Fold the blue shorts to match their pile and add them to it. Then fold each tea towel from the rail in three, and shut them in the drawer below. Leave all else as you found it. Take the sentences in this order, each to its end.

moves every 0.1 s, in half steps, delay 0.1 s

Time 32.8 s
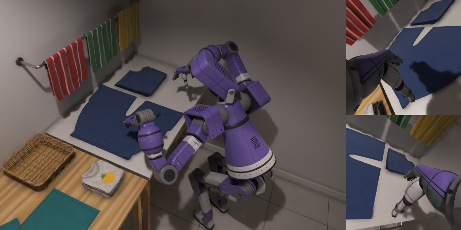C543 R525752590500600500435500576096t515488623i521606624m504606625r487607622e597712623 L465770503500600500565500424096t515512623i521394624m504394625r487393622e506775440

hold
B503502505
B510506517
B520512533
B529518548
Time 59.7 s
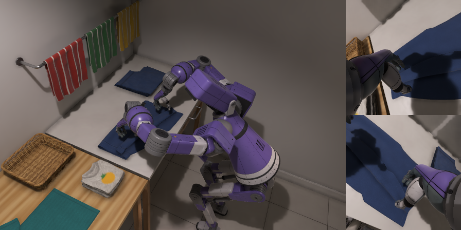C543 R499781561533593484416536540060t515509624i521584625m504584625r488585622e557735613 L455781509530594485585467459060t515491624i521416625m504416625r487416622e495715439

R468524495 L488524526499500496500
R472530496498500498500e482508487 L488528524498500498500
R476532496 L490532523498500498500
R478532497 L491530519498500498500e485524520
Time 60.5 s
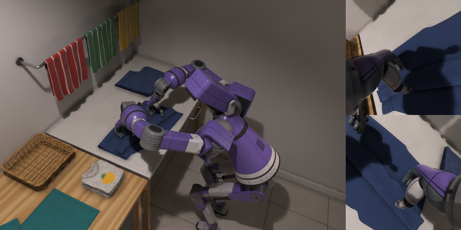C543 R490791560534593484416537540060t515509624i521584625m504584625r488585622e551739609 L452791516534593483584462460060t515491624i521416625m504416625r487416622e489721448

hold
hold
R505500495 L505500497
R511500492 L511500492
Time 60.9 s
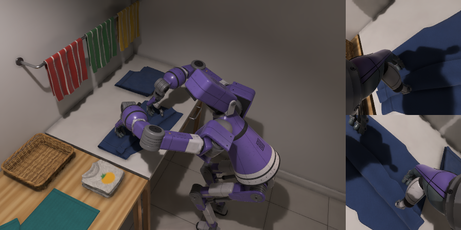C543 R490791560534593484416537540060t515509624i521584625m504584625r488585622e551739610 L452791516534593483584463460060t515491624i521416625m504416625r487416622e489721448

R518500487 L516500486
R521500483 L521500481500500498500
R523500481 L523500481
R523500481 L523500481
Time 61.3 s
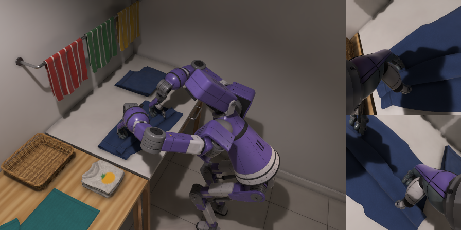C543 R494791557533593484416537540060t515509624i521584625m504584625r488585622e551739610 L456791513534593484583462460060t515491624i521416625m504416625r487416622e490721445

R523500479 L525500482
R523500479 L525500480
R523500481 L523500481
R523500483 L521502481
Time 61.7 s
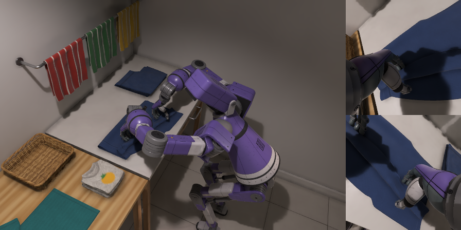C543 R500792552533593484416537540060t515509624i521584625m504584625r488585622e551739610 L462791509534593484584462460060t515491624i521416625m504416625r487416622e493720438

R519500485e500490498 L519502485
R514500488e498494498 L514500488
R507500493e498496498
hold
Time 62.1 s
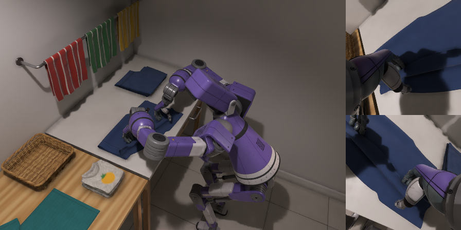C543 R503792549534593484416537540060t515509624i521584625m504584625r488585622e551739610 L465792506534592484583462460060t515491624i521416625m504416625r487416622e494720435

L500498500
hold
hold
hold
R504500499 L502500498
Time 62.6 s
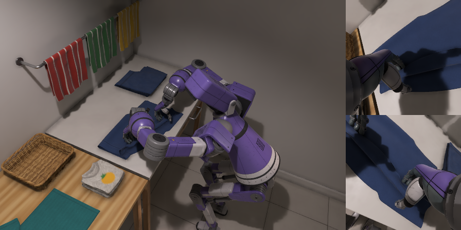C543 R503792549534593484416537540060t515509624i521584625m504584625r488585622e551738610 L465791506534592484583462460060t515491624i521416625m504416625r487416622e494720435

R507500497 L507500495
R509500493 L509500491
R512500490 L514500490
R516502486 L516500486
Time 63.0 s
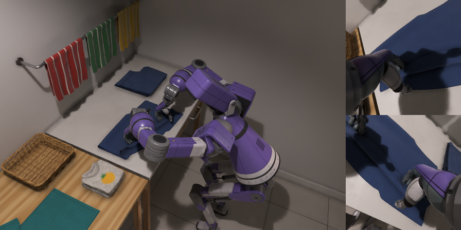C543 R505792548534593484416537540060t515509624i521584625m504584625r488585622e551738610 L467791505534593484583462460060t515491624i521416625m504416625r487416622e495720433

R518502487 L519502485
R521502485 L521502483
R521500483 L523502483
R521500483 L521500483
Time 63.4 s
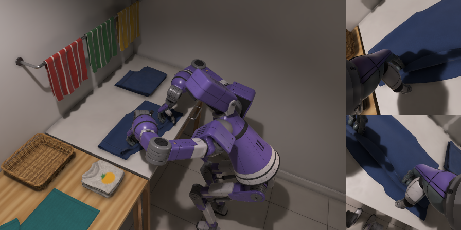C543 R509792545533593484416537540060t515509624i521584625m504584625r488585622e551738609 L471792501534593484583462460060t515491624i521416625m504416625r487416622e497720429

R521500485 L521502483502500500500
R521502485 L521502483
R521502483500500498500 L523500483500500500500
R521500483 L523500481
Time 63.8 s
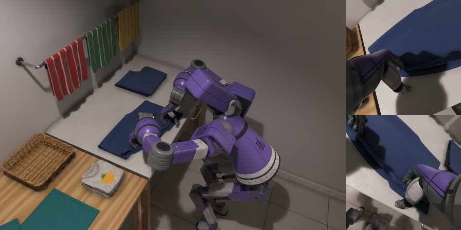C543 R513792542534593484416538540060t515509624i521584625m504584625r488585622e550738608 L476792498534593484584463460060t515491624i521416625m504416625r487416622e499721424

R523498483 L523500481e510516475
R525500482498500498500 L523500479e512514476
R525500480 L523500479e514510476
R525500482498500498500 L525500480
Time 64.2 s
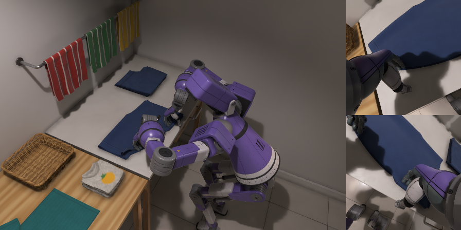C543 R518792538535592483417538540060t515509624i521584625m504584625r488585622e549738608 L480792494534593484584463460060t515491624i521416625m504416625r487416622e501724420

R523500483 L523500481
R521500485498500498500e494492489 L521500483
R518498487 L521500485
R514498488500500498500 L518500487
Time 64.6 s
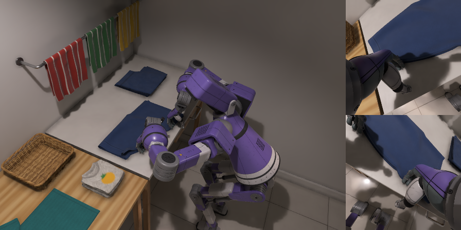C543 R523792534536592483417540540060t515509624i521584625m504584625r488585622e547736606 L485792490534593484584463460060t515491624i521416625m504416625r487416622e505726414

R509498491 L512500490
R507492495498500498500 L509494491
R505486497 L509486491
R505480497 L507478493
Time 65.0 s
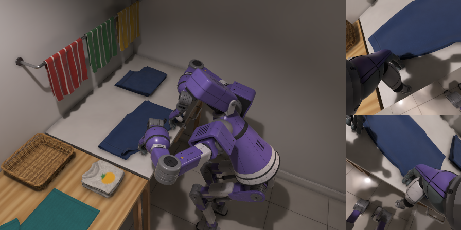C543 R525791533537591482418541540060t515509624i521584625m504584625r488585622e547736605 L488791488534593484584463460060t515491624i521416625m504416625r487416622e506727412

R503474496 L507472495
R500474498 L505472497
R500476500 L502476498
R500482500 L500482498
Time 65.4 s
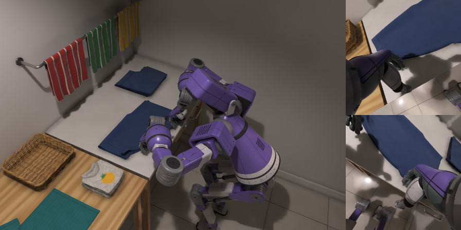C543 R525785532537591482418541539060t515509624i521584625m504584625r488585622e547733605 L489785487534593484584463460060t515491624i521416625m504416625r487416622e508726410

R500486500 L500486498
R500492500 L500492500
hold
hold
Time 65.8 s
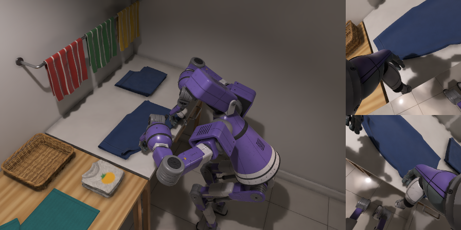C543 R525783532537591482418541539060t515509624i521584625m504584625r488585622e547732605 L489783487534593484584463460060t515491624i521416625m504416625r487416622e509725410

hold
R499494508504502503500 L493488503501504504500
R499488518505506507500 L487474508505508509500
R498482528506510513500 L482460511508514511500
R497478534510512516500 L480452513510516514500
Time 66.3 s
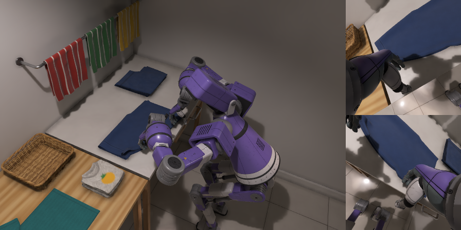C543 R525781535533593483418537543060t515509624i521584625m504584625r488585622e550730606 L487780488529594485583467456060t515491624i521416625m504416625r487416622e510724410

R496476538512514516500 L475448514510516516500e505500497
R498478536510514514500 L475450514510516516500
R498476538510514516500 L474448514510518516500
R496476536510512516500e526476512 L475448514511516518500
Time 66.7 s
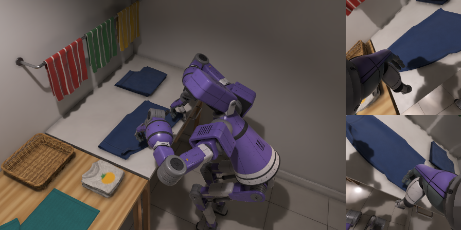C543 R524777543521597487419524553060t515509624i521584625m504584625r488585622e555725609 L481769491517598489580480443060t515491624i521416625m504416625r487416622e511724409

R497480530508510513500 L480458513510514514500
R499486522507508509500 L484470510507510509500
R498494512 L491482505503506507500
R499498504502502500500
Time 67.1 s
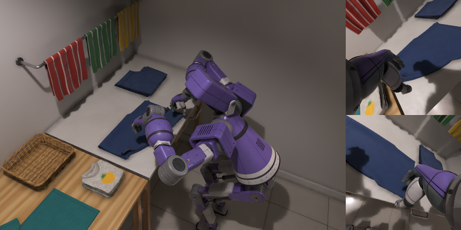C543 R523773549512599491421515560060t515509624i521584625m504584625r488585622e558723611 L477761493508599494576490436060t515491624i521416625m504416625r487416622e511723409

L500500500
hold
hold
hold
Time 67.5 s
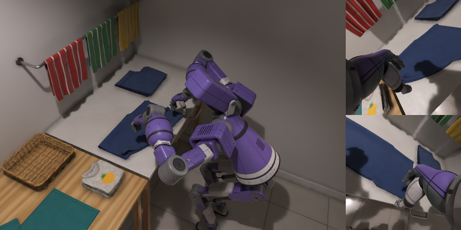C543 R523773549512599492422514560060t515509624i521584625m504584625r488585622e558722610 L477760494506600494575491435060t515491624i521416625m504416625r487416622e511723409

B500501498
B498505494
B495511487
B492517479
B489523472
